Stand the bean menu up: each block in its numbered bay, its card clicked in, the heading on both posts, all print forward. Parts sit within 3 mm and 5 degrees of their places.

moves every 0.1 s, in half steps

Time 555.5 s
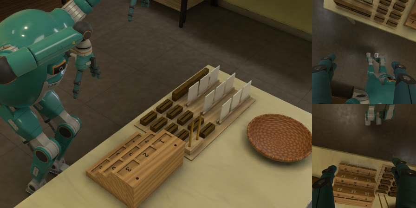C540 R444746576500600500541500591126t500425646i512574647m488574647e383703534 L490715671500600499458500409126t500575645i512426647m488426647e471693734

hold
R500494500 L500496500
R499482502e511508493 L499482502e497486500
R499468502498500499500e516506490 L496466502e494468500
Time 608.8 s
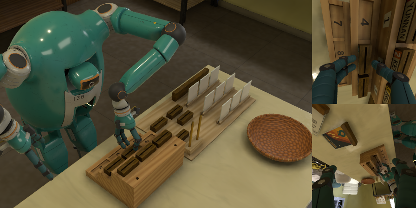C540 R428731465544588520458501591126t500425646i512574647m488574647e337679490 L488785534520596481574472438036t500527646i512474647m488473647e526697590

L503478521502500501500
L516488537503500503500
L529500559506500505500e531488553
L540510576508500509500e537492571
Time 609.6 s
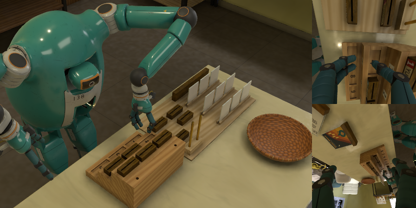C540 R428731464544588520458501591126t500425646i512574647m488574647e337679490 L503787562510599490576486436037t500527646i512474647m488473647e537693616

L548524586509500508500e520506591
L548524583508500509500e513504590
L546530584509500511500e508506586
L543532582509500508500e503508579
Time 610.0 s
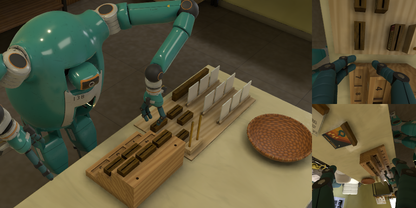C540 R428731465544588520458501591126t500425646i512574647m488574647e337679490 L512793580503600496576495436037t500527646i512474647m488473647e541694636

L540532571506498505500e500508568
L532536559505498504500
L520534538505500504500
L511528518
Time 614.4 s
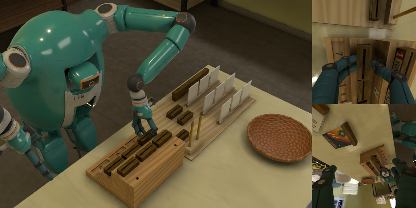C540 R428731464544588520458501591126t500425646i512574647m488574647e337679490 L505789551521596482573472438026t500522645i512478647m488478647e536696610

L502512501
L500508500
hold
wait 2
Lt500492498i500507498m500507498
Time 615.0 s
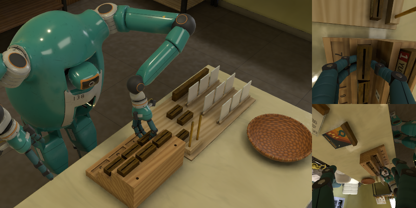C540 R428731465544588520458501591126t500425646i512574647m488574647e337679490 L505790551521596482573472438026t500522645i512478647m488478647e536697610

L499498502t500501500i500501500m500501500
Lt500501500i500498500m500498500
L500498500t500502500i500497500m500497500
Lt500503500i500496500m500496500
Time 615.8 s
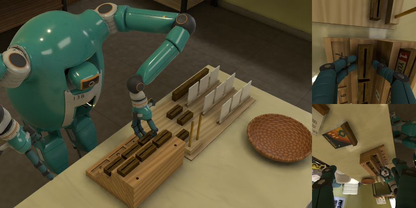C540 R428731465544588520458501591126t500425646i512574647m488574647e337679490 L504790551521596482573472438036t500527646i512474647m488474647e536697610

L499492502t500500499
L497488503
L497486503
L495480503t500501500
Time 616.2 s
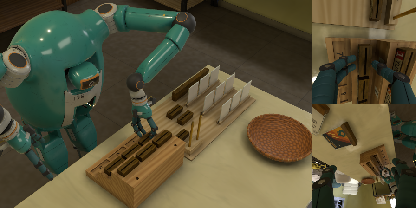C540 R428731465544588520458501591126t500425646i512574647m488574647e337679490 L504788552521596482573472438036t500527645i512473647m488474647e536695611

L493474508
L506478521502498501500e503476521
L520490538505498504500
L537504558506500508500
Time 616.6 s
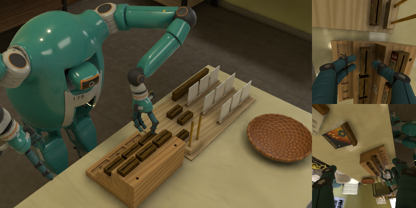C540 R428731464544588520458501591126t500425646i512574647m488574647e337679490 L505784556520597484574474438037t500527645i512473647m488474647e537691615

L552514571508500509500
L563520577508500509500e515498597
L570520575508500509500e507496596
L571520574508500509500e501498591
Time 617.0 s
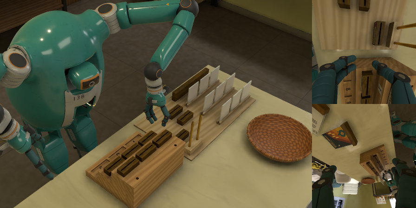C540 R428731465544588520458501591126t500425646i512574647m488574647e337679490 L518787572513598489575482437037t500527645i512473647m488474647e540691635

L571524574508500509500e496502581
L571524571508500509500
L571524571508500509500
L569526573508500509500
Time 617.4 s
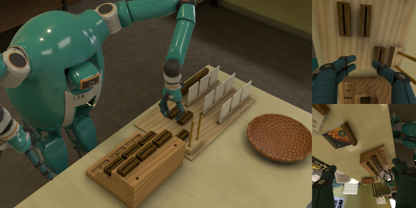C540 R428731465544588520458501591126t500425646i512574647m488574647e337679490 L533792588506600494576492436037t500527645i512473647m488474647e539692652

L568524571508500507500
L562526566506500505500
L553528555506500505500e495506525
L535528536e500506503
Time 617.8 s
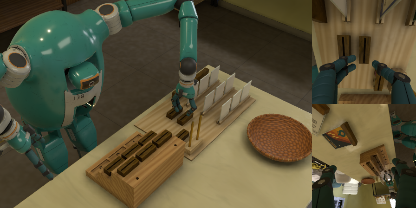C540 R428731465544588520458501591126t500425646i512574647m488574647e337679490 L545797600502600498577498436037t500527645i512473647m488474647e537694661

L518526516502500501500e503508497
L506516505
L502506501
hold
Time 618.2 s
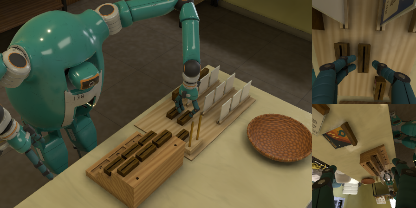C540 R428731465544588520458501591126t500425646i512574647m488574647e337679490 L549802604500600500577500436037t500527645i512473647m488474647e537695661

hold
hold
L500510500
L500522500
L499528502
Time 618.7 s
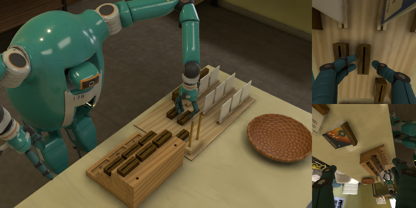C540 R428731465544588520458501591126t500425646i512574647m488574647e337679490 L549804604500600500577500436037t500527645i512473647m488474647e538697660

L500524500t500497501i500505500m500505500
L500518500t500496501i500506500m500506500
L500510500
Lt500494500i500506500m500506500
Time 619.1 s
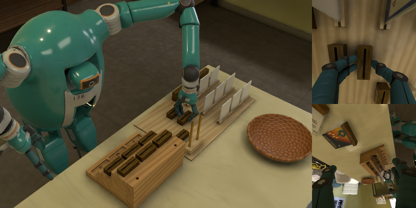C540 R428731465544588520458501591126t500425646i512574647m488574647e337679490 L548808604500600500577500436030t500525646i512478647m488478647e539699658

Lt500496499i500503499m500503499
Lt500490497i500507498m500507498
Lt500485494i500511496m500512496
Lt500483493i500513495m500513495
L500492500t500482493i500514495m500514495
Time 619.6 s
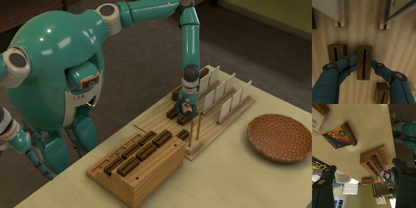C540 R428731465544588520458501591126t500425646i512574647m488574647e337679490 L549808604500600500577499436027t500523645i512479647m488479647e539699658

L497484497t500483494
L482472487498500499500
L463464476
L439462464498500496500
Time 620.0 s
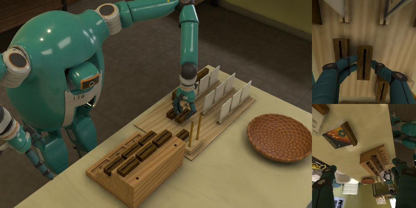C540 R428731465544588520458501591126t500425646i512574647m488574647e337679490 L545803601501600499577499436026t500523645i512479647m488479647e538696659

L420466452497500495500
L411474447497500495500e508488460
L409478446495500496500e510492445
L408482448495500496500e509500437
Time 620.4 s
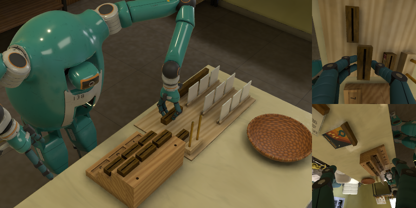C540 R428731465544588520458501591126t500425646i512574647m488574647e337679490 L527796591505600496576494436026t500523645i512479647m488479647e539694651

L408486448495500496500e510508427
L409488443494500495500e508512414
L409492440495500496500e502518402
L411492437495500496500e494518393
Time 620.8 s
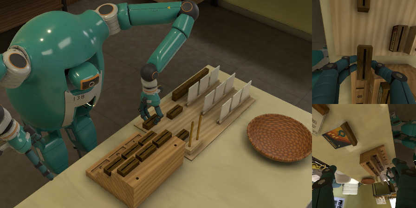C540 R428731465544588520458501591126t500425646i512574647m488574647e337679490 L507794579509599493576489436026t500523645i512479647m488479647e541696633

L414496434495500496500e485520385
L418500433494500495500e475524384
L423498427494500495500e464522388
L426502423495500496500e456524391
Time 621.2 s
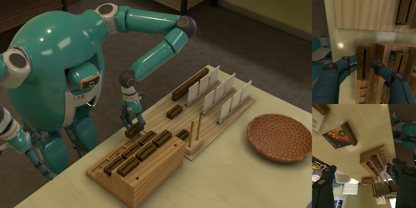C540 R428731465544588519458501591126t500425646i512574647m488574647e337679490 L489793564513599489576483437026t500523645i512479647m488479647e536701609

L427504422495500496500e448524395
L430504419494500495500e443520401
L434502414494500495500e438518410
L437502414494500495500e434518420
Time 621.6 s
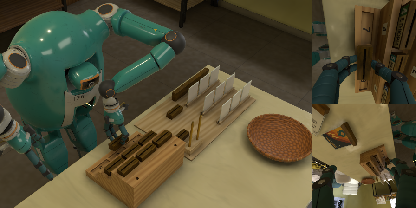C540 R428731464544588520458501591126t500425646i512574647m488574647e337679490 L474794546516598486575478437026t500523645i512479647m488479647e524705587

L439502414494500495500e431516427
L444506421494500495500
L452510430495500496500
L471518451497500497500
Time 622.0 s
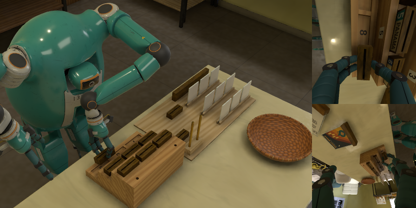C540 R428731464544588520458501591126t500425646i512574647m488574647e337679490 L462795529520596483574474438026t500523645i512479647m488479647e510709573

L485522474
L495516490497502500500
hold
L502502501498500499500
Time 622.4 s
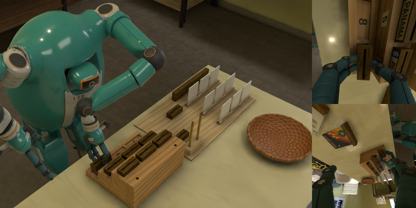C540 R428731465544588520458501591126t500425646i512574647m488574647e337679490 L460799525520596482574473438026t500523645i512479647m488479647e507712571

hold
hold
hold
L500506500
L499514502500498500500
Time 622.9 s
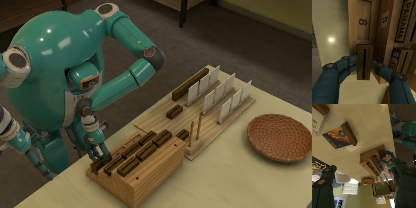C540 R428731465544588520458501591126t500425646i512574647m488574647e337679490 L461799526521596481574472438026t500523645i512479647m488479647e507712571

L499518502
L499514502
L500510500
L500508500
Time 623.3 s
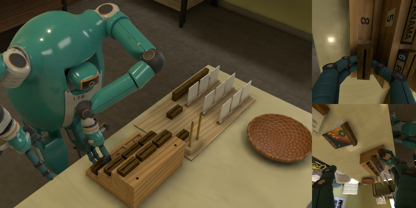C540 R428731464544588520458501591126t500425646i512574647m488574647e337679490 L460802526521596481574472439026t500523645i512479646m488479647e507714571

L500506503
L500504503
hold
hold
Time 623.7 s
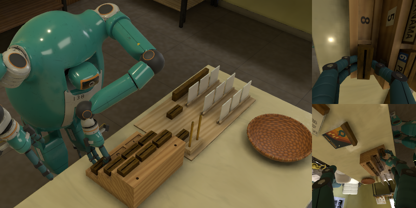C540 R428731464544588520458501591126t500425646i512574647m488574647e337679490 L460802526521596482574472439026t500523645i512480646m488479647e506715571

hold
L500504500
hold
hold
L500500500
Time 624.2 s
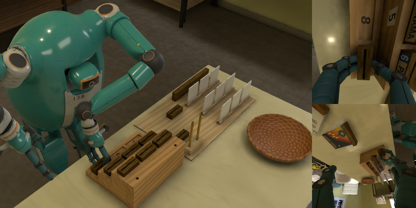C540 R428731465544588520458501591126t500425646i512574647m488574647e337679490 L460803526521596482574472439026t500523645i512479646m488479646e506715571

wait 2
Lt500491497i500507498m500507498
L499498502t500499500i500501500m500501500
Lt500502500i500499500m500498500
L500498500t500503500i500497500m500497500
Lt500503500i500496500m500496500
